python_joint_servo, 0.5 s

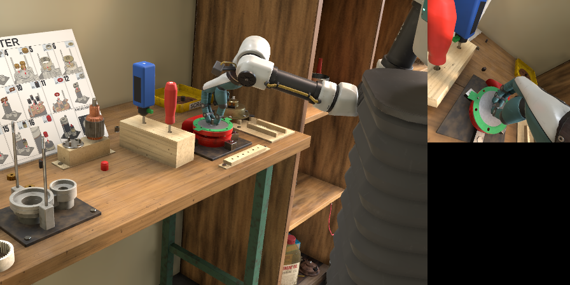R joints 7 9 97 -15 -75 41, 465 -348 69, 0 0 -100, 77 -63 0, 7, tips 16 34 125, 24 56 125, 6 56 126, -10 42 60, -22 40 54. Torso joints 452. Base. Camera 335 988 557, 9 -92 -38, -99 -12 7
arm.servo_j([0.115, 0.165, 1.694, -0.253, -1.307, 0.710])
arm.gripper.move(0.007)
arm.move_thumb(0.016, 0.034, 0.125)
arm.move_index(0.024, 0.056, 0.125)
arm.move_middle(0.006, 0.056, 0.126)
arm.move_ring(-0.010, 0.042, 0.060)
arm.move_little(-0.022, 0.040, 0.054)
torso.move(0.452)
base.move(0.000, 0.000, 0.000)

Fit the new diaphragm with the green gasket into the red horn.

arm.servo_j([0.118, 0.154, 1.693, -0.265, -1.308, 0.707])
arm.gripper.move(0.000)
arm.move_thumb(0.015, 0.041, 0.123)
arm.move_index(0.023, 0.055, 0.125)
arm.move_middle(0.006, 0.052, 0.124)
arm.move_little(-0.021, 0.040, 0.055)
